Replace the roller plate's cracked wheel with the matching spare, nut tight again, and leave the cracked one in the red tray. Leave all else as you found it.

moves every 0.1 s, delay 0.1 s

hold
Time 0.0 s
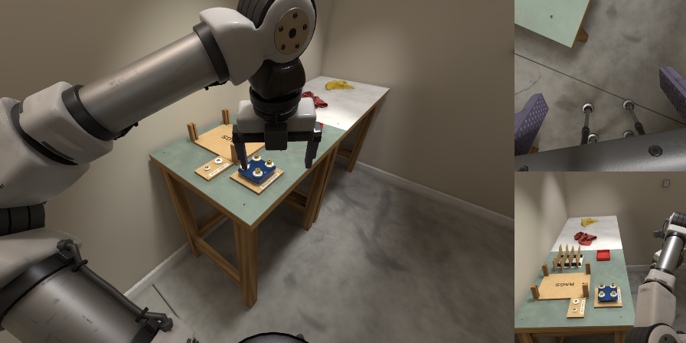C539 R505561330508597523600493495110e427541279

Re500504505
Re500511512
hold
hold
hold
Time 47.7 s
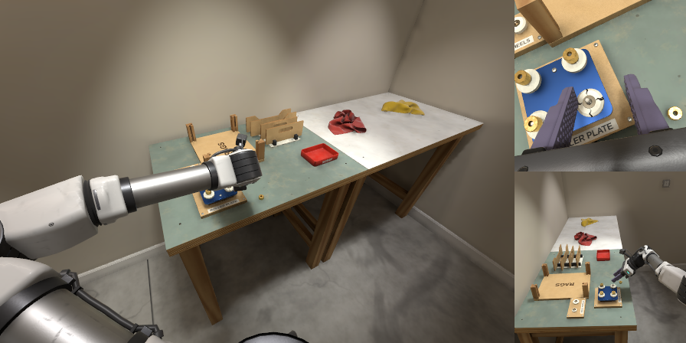C539 R477606372480570568596502526047e420552275

R492502500494503498500
hold
hold
hold
R499504500
R499509500
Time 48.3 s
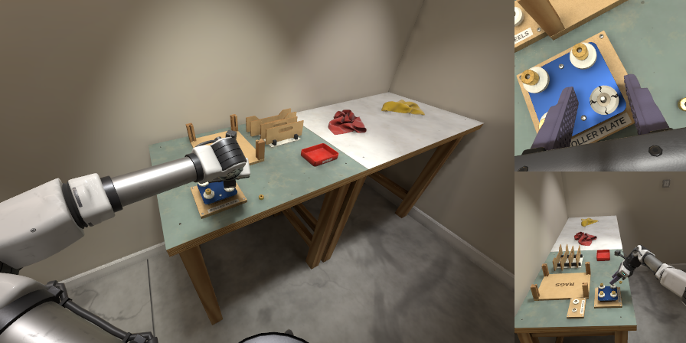C539 R472607372486578562598500522047e419553271

R499515500
R499519500
R499516501
R500511501
R500506500
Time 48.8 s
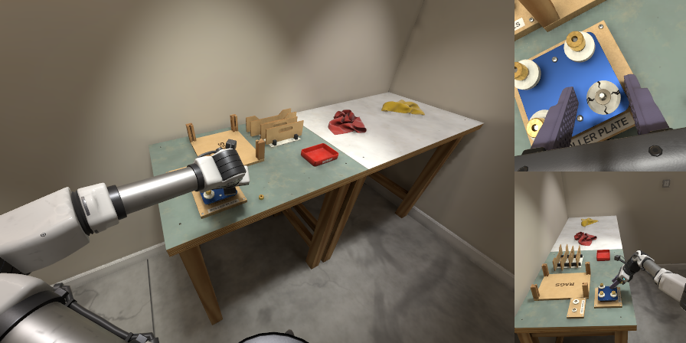C539 R472614372486578562598500522047e418556272

R500502500499500500500
R500500500
R500500500500500500480
hold
R500500500
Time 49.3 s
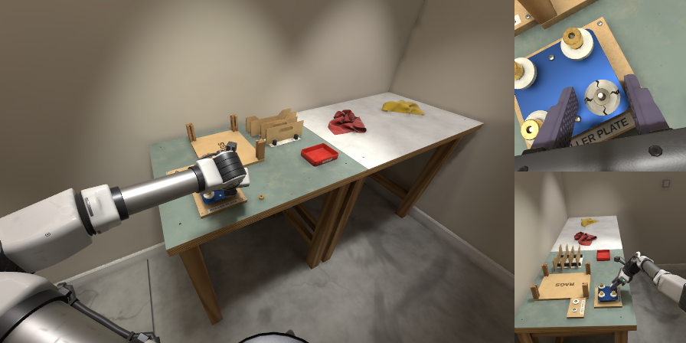C539 R472616373486578561598500522047e418557273

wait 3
R500500500500500500494
hold
hold
R500493500
R500486500
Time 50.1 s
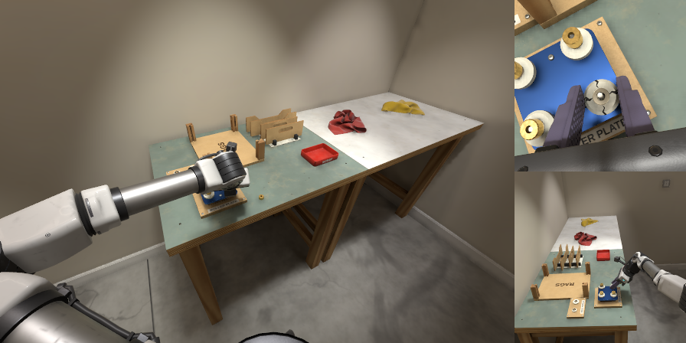C539 R472615372486578561598500522032e418557273

R500478500
R503473502
R512479508500502500500
R523488515500504500500e511491521
R533496523500506500500
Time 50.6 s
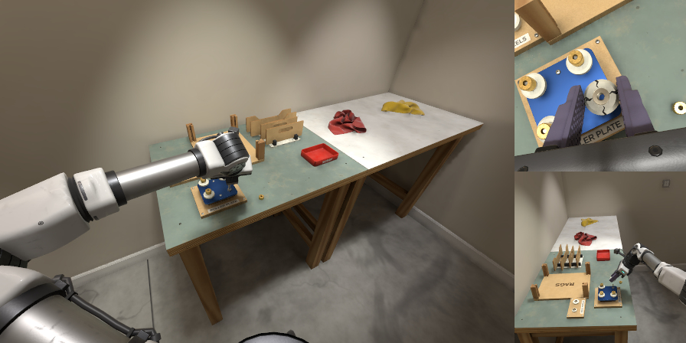C539 R475605375488578561598500520032e420552273

R540499527499507500500
R544500529499507500500
R545500530500508500500
R546501530501508499500
R546501530501508499500
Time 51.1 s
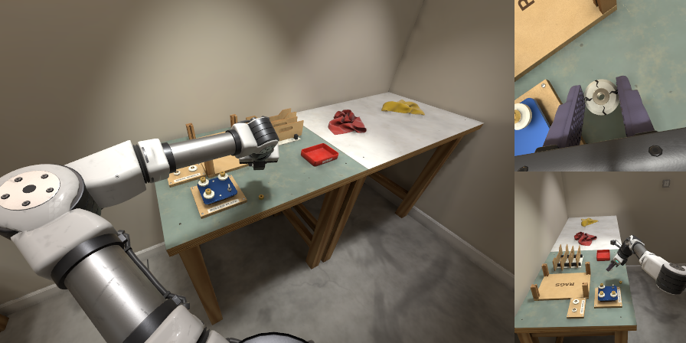C539 R494604388494579561600501509032e430551294

R545502530501508500500
R545502530501508500500
R545502530501508500500
R545502530501508499500
R545502530501508499500
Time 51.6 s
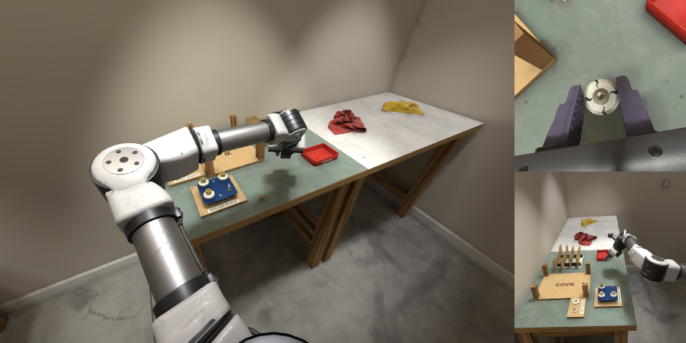C539 R519605405504579562600500494032e446555313

R545503530501508500500
R546503530502508500500
R545502531502507499500
R544505530502507499500
R543509529502508500500
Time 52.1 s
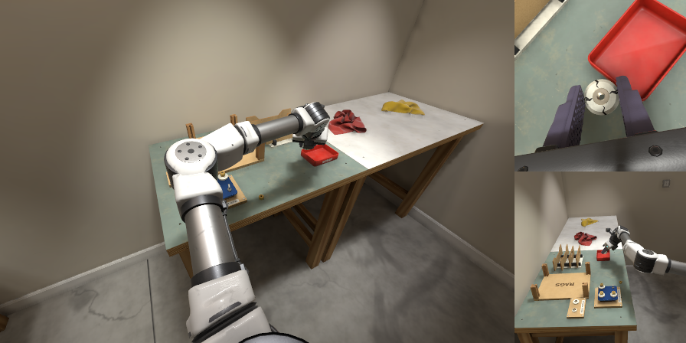C539 R543607421513578562598500480032e466561327

R538516526502507500500
R530521522502505500500
R520519515502503499500
R510513508
R503507503501501500500
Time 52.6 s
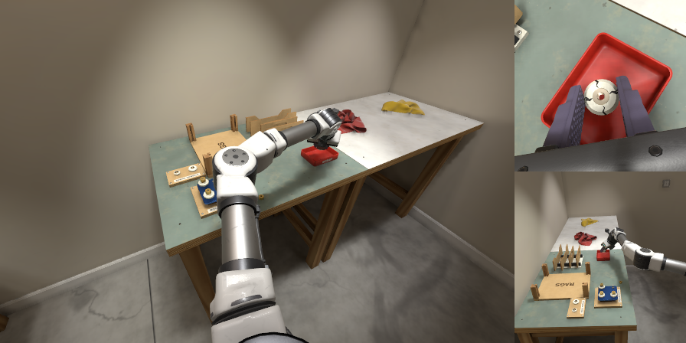C539 R561616434520576562595500469032e485570334

hold
hold
hold
R499504501
R499510502
R498516502
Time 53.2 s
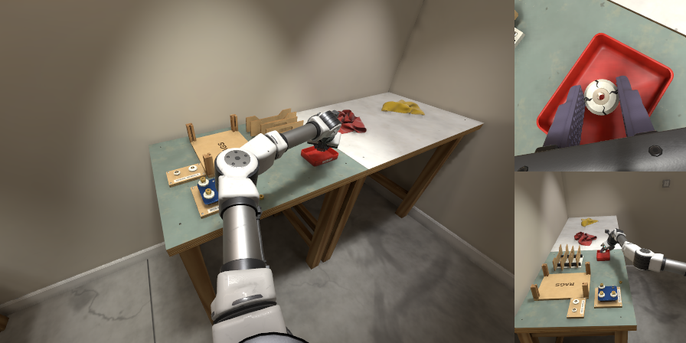C539 R562618434520576562595500469032e486571335

R498517502
R498514501
R499511500500500500510
R500506500500500500508
hold
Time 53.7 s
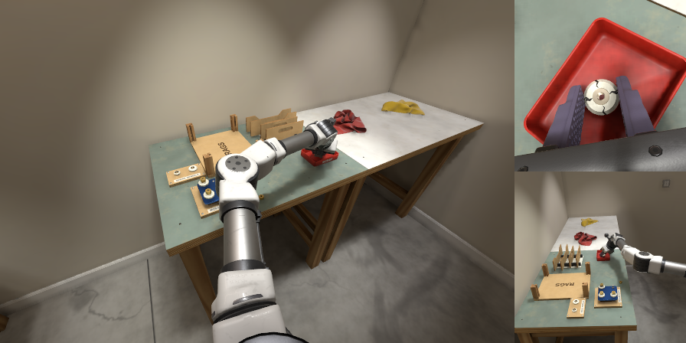C539 R561626435520576562595500469032e485575335

hold
hold
hold
hold
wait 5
R500493500
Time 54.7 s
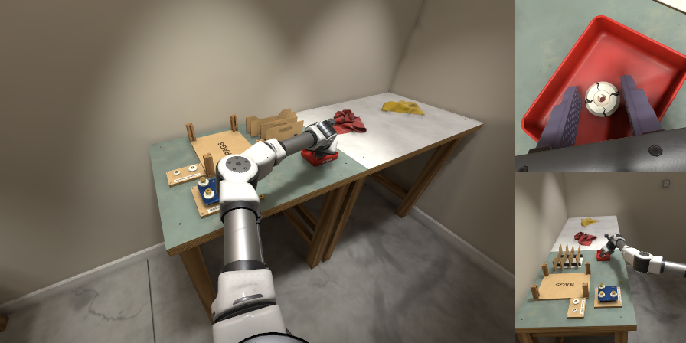C539 R561626435520576562595500469040e486575335

R500485500
R498473499
R493466498500500500507
R480465496
R467471494
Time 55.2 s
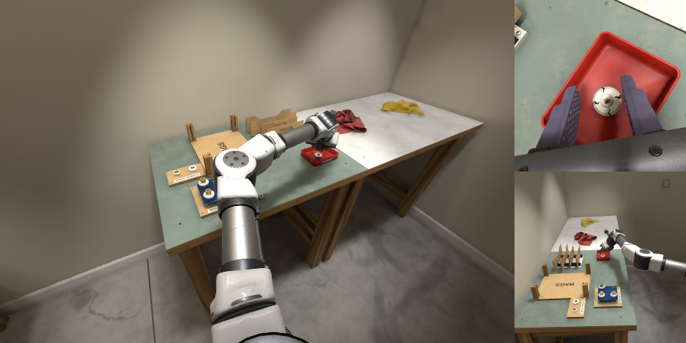C539 R560616435520576562595500469040e484570334

R457475492499500500500
R452476490
R449477490
R447480490499499501500
R446484490
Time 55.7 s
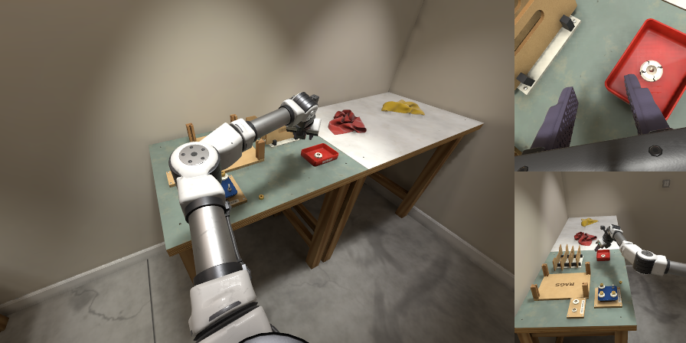C539 R537602430520576562595500469047e465563327

R446488489
R445493489
R444496489
R444499489499500500500
R444500489
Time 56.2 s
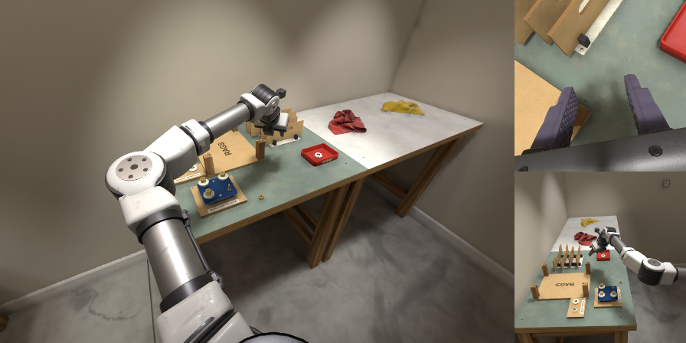C539 R508595424520576562595500469047e445561315

R444500490499499500500
R444500490
R444501489
R444501489
R444500489499500501500
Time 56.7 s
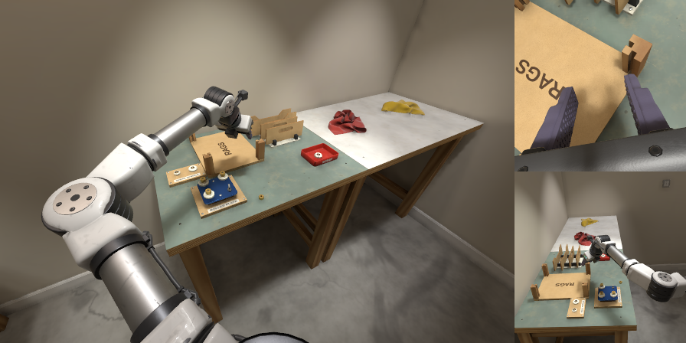C539 R478595418519577561595500470047e431565301

R444500489
R444500490
R444500490500499500500
R445501490
R449504490
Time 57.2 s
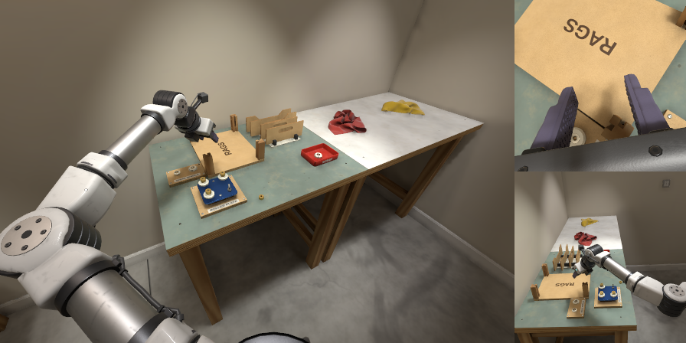C539 R452596412519578560595500470047e422569289

R462517492499500501500
R476530496
R491539499
R501539500
R505530501
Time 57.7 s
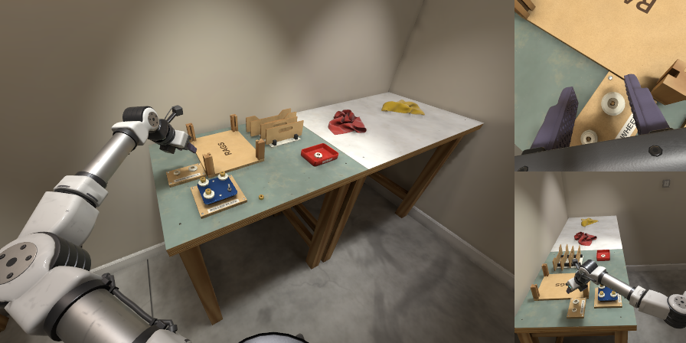C539 R431607408519578560595500470047e419576284

R504520501
R502510500
hold
hold
hold
